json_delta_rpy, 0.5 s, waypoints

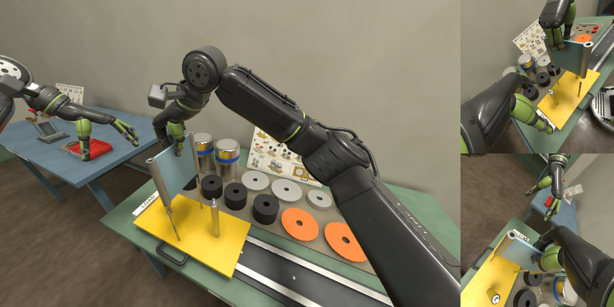R 451 150 385, 0 1 -100, 42 91 1, 2, tips 15 38 124, 23 55 126, 7 55 125, -10 42 56, -22 41 51. L 475 336 374, -19 -15 -97, -64 77 0, 96, tips 15 12 123, 21 -106 124, 4 -106 125, -13 -107 122, -28 -104 102. Base. Head 0 34. Camera 112 4 611, 82 0 -57, 0 -100 0

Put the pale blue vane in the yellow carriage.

{"right": {"position": {"x": -0.1, "y": 0.8, "z": -15.1}, "rotation": {"roll": 0.2, "pitch": 0.0, "yaw": -0.1}, "grip": 0.00, "thumb": {"thumb_x": 1.1, "thumb_y": 11.5, "thumb_z": -4.1}, "index": {"index_x": -1.3, "index_y": -6.1, "index_z": -2.2}, "middle": {"middle_x": -0.7, "middle_y": -6.2, "middle_z": -2.9}, "ring": {"ring_x": -0.1, "ring_y": 0.2, "ring_z": -0.1}, "little": {"little_x": 0.4, "little_y": 0.0, "little_z": -0.1}}, "left": {"position": {"x": -0.2, "y": 0.1, "z": 0.1}, "rotation": {"roll": 0.0, "pitch": -0.1, "yaw": 0.0}}, "base": {"forward": 0.1, "left": 0.0, "turn_left": 0.0}, "head": {"pan": 0.1, "tilt": 0.0}}
